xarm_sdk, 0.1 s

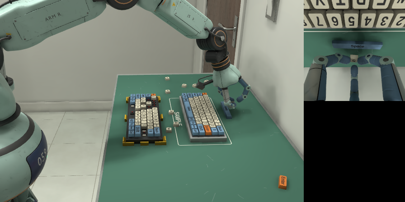R 703 250 41, 41 1 -91, 46 86 21, 17, tips 0 -19 133, 14 9 133, -12 7 131. Base. Camera 379 -752 540, 3 90 -43, 100 -4 0
arm.set_servo_cartesian([703.5, 250.2, 40.9, 167.1, 20.4, 147.6])
arm.set_gripper_position(103)
arm.move_thumb(0.0, -19.2, 132.8)
arm.move_index(13.9, 8.7, 132.7)
arm.move_middle(-12.2, 7.0, 131.5)
base.move(0.0, 0.0, 0.0)

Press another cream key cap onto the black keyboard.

arm.set_servo_cartesian([650.4, 249.2, 55.0, 167.1, 20.4, 148.6])
arm.set_gripper_position(87)
arm.move_thumb(0.0, -17.7, 132.2)
arm.move_index(12.0, 6.8, 131.2)
arm.move_middle(-12.1, 6.9, 131.5)
base.move(0.1, 0.0, 0.0)
